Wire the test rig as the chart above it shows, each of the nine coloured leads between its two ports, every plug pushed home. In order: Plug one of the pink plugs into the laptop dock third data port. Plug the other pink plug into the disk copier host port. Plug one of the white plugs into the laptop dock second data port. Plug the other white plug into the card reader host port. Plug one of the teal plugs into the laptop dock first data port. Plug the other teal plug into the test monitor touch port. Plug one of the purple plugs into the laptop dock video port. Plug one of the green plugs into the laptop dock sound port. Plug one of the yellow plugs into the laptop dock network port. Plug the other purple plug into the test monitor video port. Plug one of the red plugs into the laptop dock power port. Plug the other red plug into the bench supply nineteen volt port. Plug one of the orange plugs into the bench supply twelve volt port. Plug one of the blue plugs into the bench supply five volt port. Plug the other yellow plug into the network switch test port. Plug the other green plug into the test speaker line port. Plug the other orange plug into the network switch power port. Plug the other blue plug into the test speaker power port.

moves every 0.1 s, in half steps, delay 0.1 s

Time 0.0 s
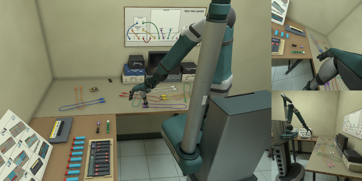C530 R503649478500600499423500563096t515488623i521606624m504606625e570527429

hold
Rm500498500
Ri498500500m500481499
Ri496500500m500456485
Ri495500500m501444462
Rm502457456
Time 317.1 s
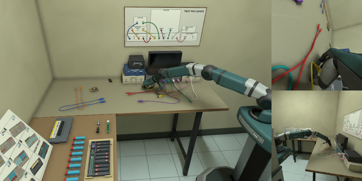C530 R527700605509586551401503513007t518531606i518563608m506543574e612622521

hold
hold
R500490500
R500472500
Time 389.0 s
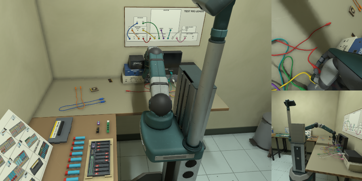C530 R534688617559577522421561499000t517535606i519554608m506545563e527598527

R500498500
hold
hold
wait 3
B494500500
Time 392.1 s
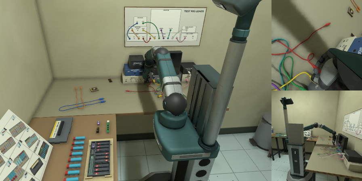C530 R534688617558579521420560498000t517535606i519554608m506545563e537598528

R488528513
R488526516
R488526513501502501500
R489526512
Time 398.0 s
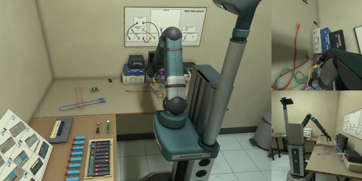C530 R537671592539589524438506579018t517524607i517570608m506543575e543560495

R506494490
hold
hold
R473504500492502506500t499495500i499505500
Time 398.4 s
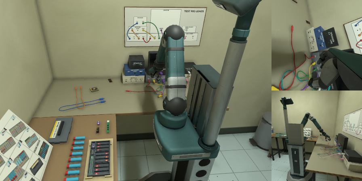C530 R539669589534590525446497584018t517524607i517570608m506543575e544558491

R443510498485506514500t498488507i498515510
R413514498477508520500t498484513i499515513
R396516496473510522500
R386514496471512520500t498494507i500504504
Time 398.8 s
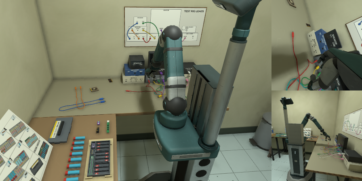C530 R529671588527595516449501586034t515514613i515583617m506543575e541559493

R382516495470514519500
R381516496471516517500
R386522496472516513500t501498500
R408540496479512508500
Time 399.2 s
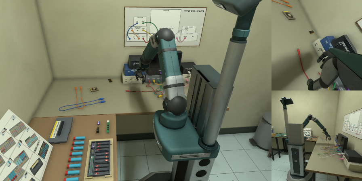C530 R506674587515599493457513589042t514508620i515587621m506543575e533564499

R432560496486508507500
R457572497495502503500
R474572499
R487560499
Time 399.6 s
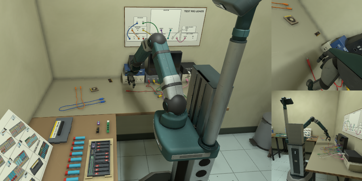C530 R491685586510598481462521590044t515506620i515587621m506543575e525572507

R496544496
R502528483500500500500
R505516467500498500500
R510506453
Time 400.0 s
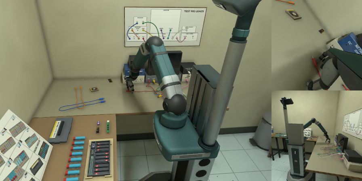C530 R490695585510598481461521590045t515506620i515587621m506543575e523577510

R513504440
R514504435499498499500
R516502437
R515498441499498499500i501497501
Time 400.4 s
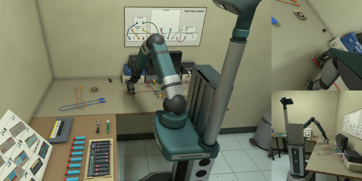C530 R492695574509598483460520589046t515506620i514589621m506543575e524572505

R511486451499498499500
R507458471
R502432491
R500422497i500501500
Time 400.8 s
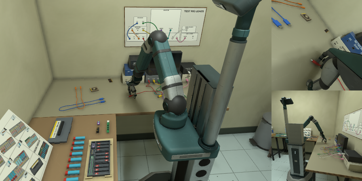C530 R494692565510598483458520589044t515506620i515587622m506543575e526566499

R500430497
R500456497
hold
hold
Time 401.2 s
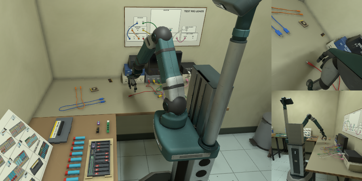C530 R494678564510598482458520589045t515506620i515587622m506543575e529560491

hold
R499502501488522505500t501502498i500496494
R497504503475548510500t501511490i501488486
R496508507464572514500t501513487
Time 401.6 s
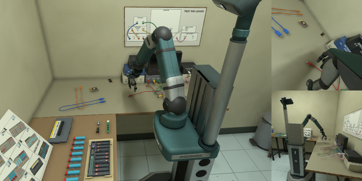C530 R494678564508597479463523590044t515506620i515586621m506543575e529560492

R496508507460588512500t501511489i501491492
R496508507458596508500t501508494i501492498
R496508504460598502500t501509498i501489499
R493510505460600497500t500503499i500499499
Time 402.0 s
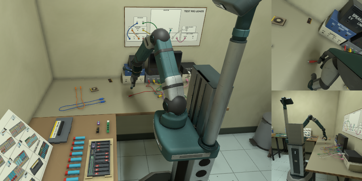C530 R492679564480588457514546588023t516520607i517573608m506543575e528564498

R493508505464600489500t500502499i500498498m500500498
R492508506466600484500t501504500i501497500m500501500
R492508506469600478500t500497500i501496500m500500499
R490508505473600471500t500501499i501493499m500500498
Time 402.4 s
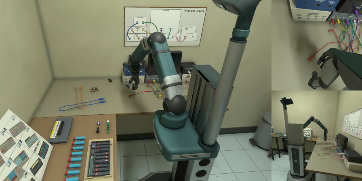C530 R489681565454579459566561543016t517525606i517568607m506544573e525571504

R489508506474598463500t501503500i500498500m500500501
R486506507477594456500t501504501m500500501
R488508508480592450500t501504501
R489508506485590444500t500501500i500498500
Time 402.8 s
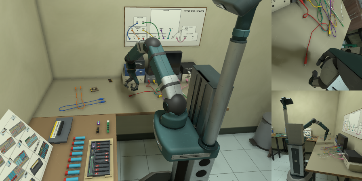C530 R487682567452585478587543477011t518528606i518563607m506544574e519580511

R489510506489584440500t500504498i501495498m500500497
R489508506492570442500t500500499i500499500m500500501
R492508506494552452500t500501500i500502501m500500501
R497506503498530472500t500499501
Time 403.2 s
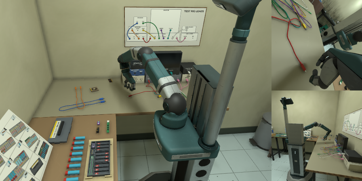C530 R486684569482598491568506427006t518531605i518561606m506543572e511596519

hold
hold
hold
R506520505500502500500
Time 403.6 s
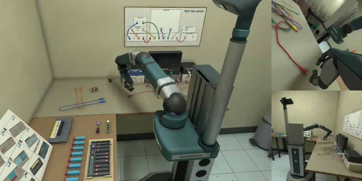C530 R486685570493599492558497419009t518530606i518564608m506544574e510603521

R510544509
R516562512500504500500
R515566510
R510554506500502500500
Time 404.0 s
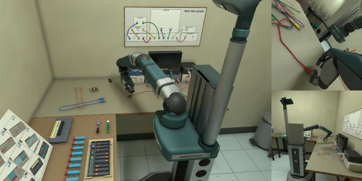C530 R488693571493599492557497418009t518530606i518564608m506544574e510608523

R503538503
R500520500
hold
hold
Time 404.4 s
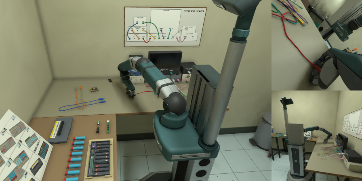C530 R490701572493599492556497417009t518530606i518564607m506544574e510613525

R500502500t500505500i500496500
hold
Ri500495500
Ri500496500
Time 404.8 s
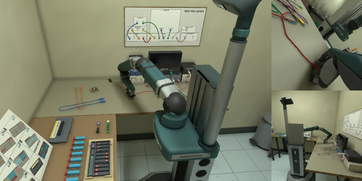C530 R490701572493599492556497417004t518533606i518561607m506544574e510613525

Ri500496500
Rt500497500i500496500
Rt500498500i500500501
Rt500501499i500499499m500500499
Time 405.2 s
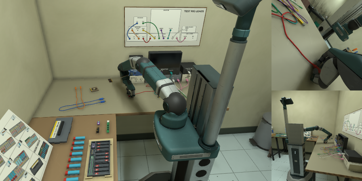C530 R490701572493599492556497417002t518533606i518558607m506543574e510613525

Rt500504499i500498499m500500497
hold
R500500500497496503500i500497499m500500497
R500500500494486510500m500500497
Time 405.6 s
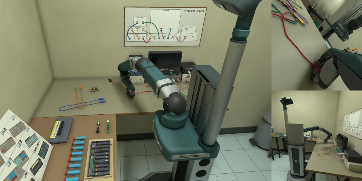C530 R490701572493599492556497417001t518535606i519558607m506544572e510613525

R501500501490480515500m500500497
R501500501487478515500m500500497
R500500500489484512500t500502499i500497499m500500497
R500500500495492506500m500500497
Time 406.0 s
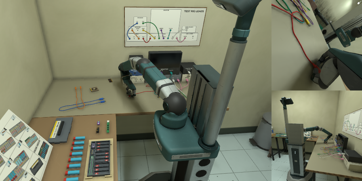C530 R489701572485597483566497425000t518535606i519557607m506544568e511615526

hold
Rt500503499m500501498
hold
Rt501507497i501493497
Rt501512494i502488494
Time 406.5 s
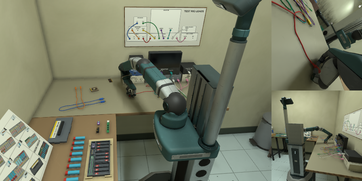C530 R489701572484597482568497427001t518535606i519557607m507545565e511615526

R500488500t502516491i503485491
R500466500m500500499
R504452501504486517500i500485490
R510450504508460542500t503515492m500500498
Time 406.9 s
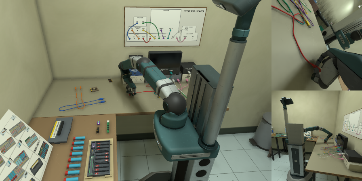C530 R489697572483597482568498427000t517537605i520556608m507545564e511613525

R516460506514438560500
R520474510519424563500
R520486510525418559500
R518488510529412552500
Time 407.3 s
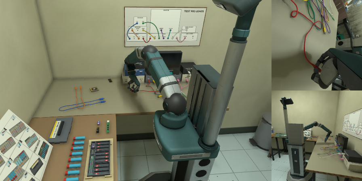C530 R492689573455586477586536465000t517537605i519556608m507545563e518593520

R516488509534408543500
R516488512538406536500
R516488512540404527500
R516488512544402517500
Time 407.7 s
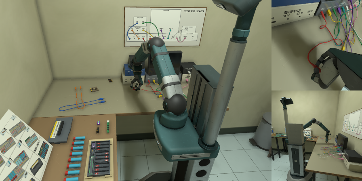C530 R495687575449579464572561532000t517537605i519556608m507545563e525579513

R516488512547402510500
R516488512548404503500
R516486512549404493500
R515488510550406486500
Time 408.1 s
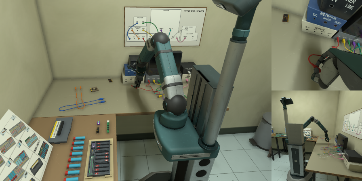C530 R500685578472589463526544586000t517537605i519556608m507545563e530571506

R513488512554410478500
R513488509556412472500
R512488508552422468500
R510490506545436470500
